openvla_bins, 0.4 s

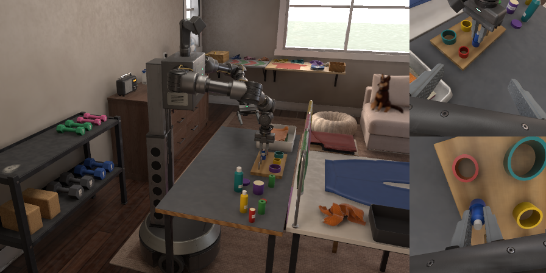R 343 93 2081, -1 93 37, 95 13 -29, 20. L 284 -87 2224, 18 86 -47, -97 8 -22, 107. Base. Camera 906, 1 -93 -36

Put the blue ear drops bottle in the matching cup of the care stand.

128 129 128 128 128 128 93 128 128 128 128 128 128 249 128 128 128
